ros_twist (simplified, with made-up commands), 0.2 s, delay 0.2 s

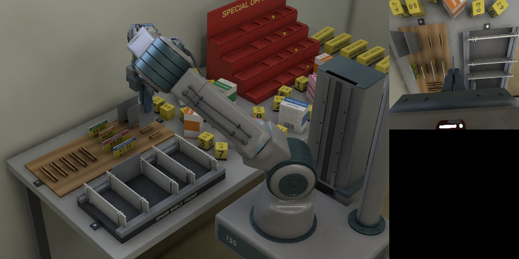R 64 -504 166, 0 -1 -100, 1 100 -1, 3. Base. Camera 965 611 1115, -57 -58 -58, -72 70 0

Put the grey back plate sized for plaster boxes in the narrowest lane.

twist: {linear: {x: 0.076, y: 0.103, z: -0.040}, angular: {x: 0.00, y: 0.00, z: 0.00}}
gripper: {position: 0.000}
cmd_vel: {linear: {x: 0.000, y: 0.000}, angular: {z: 0.00}}
